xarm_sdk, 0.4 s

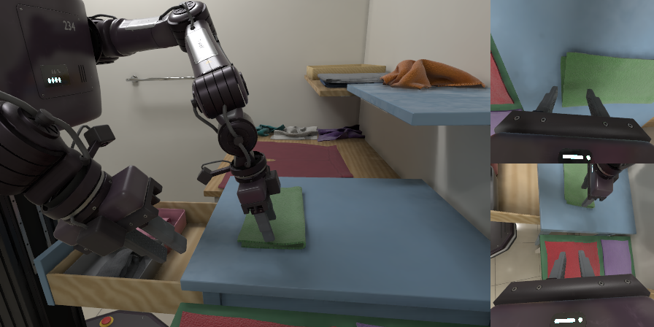R 430 -263 278, 45 43 -78, 87 0 50, 24. L 550 -47 189, 26 13 -96, 0 99 14, 56. Base. Camera 585 -579 510, -14 93 -33, 99 14 -4
right.set_servo_cartesian([429.7, -263.1, 278.1, 147.4, -21.5, 103.3])
right.set_gripper_position(184)
left.set_servo_cartesian([549.6, -46.7, 189.0, 171.9, 14.7, 178.2])
left.set_gripper_position(432)
base.move(0.0, 0.0, 0.0)

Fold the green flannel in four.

right.set_servo_cartesian([429.6, -262.9, 278.2, 147.4, -21.6, 103.4])
left.set_servo_cartesian([550.2, -47.2, 168.5, 171.9, 14.7, 178.2])
base.move(0.0, 0.1, 0.0)
